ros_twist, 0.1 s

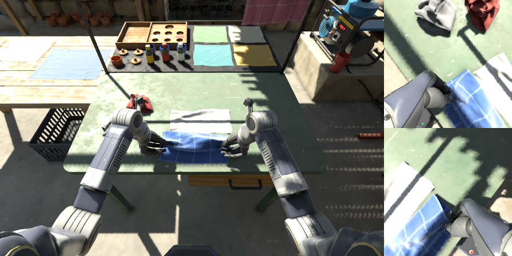R 516 -122 856, 12 74 -66, 14 -67 -73, 0, tips 16 46 123, 23 53 126, 3 46 125, -13 47 121, -28 49 109. L 528 111 855, 13 -74 -66, -13 -67 73, 0, tips 16 -43 125, 22 -52 126, 7 -49 126, -13 -47 121, -28 -49 109. Base. Head 0 52. Camera 109 0 1495, 61 0 -79, 0 -100 0

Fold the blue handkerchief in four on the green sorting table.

right_twist: {linear: {x: -0.041, y: 0.003, z: -0.030}, angular: {x: 0.00, y: 0.09, z: -0.01}}
right_gripper: {position: 0.000}
right_thumb: {thumb_x: 0.000, thumb_y: 0.000, thumb_z: 0.000}
right_index: {index_x: 0.000, index_y: 0.000, index_z: 0.000}
right_middle: {middle_x: 0.000, middle_y: 0.000, middle_z: 0.000}
right_ring: {ring_x: 0.000, ring_y: 0.000, ring_z: 0.000}
right_little: {little_x: 0.000, little_y: 0.000, little_z: 0.000}
left_twist: {linear: {x: -0.037, y: 0.005, z: -0.025}, angular: {x: 0.00, y: 0.00, z: 0.00}}
left_gripper: {position: 0.000}
left_thumb: {thumb_x: 0.000, thumb_y: 0.000, thumb_z: 0.000}
left_index: {index_x: 0.000, index_y: 0.000, index_z: 0.000}
left_middle: {middle_x: 0.000, middle_y: 0.000, middle_z: 0.000}
left_ring: {ring_x: 0.000, ring_y: 0.000, ring_z: 0.000}
left_little: {little_x: 0.000, little_y: 0.000, little_z: 0.000}
cmd_vel: {linear: {x: 0.000, y: 0.000}, angular: {z: 0.00}}
head: {pan: 0.00, tilt: 0.00}
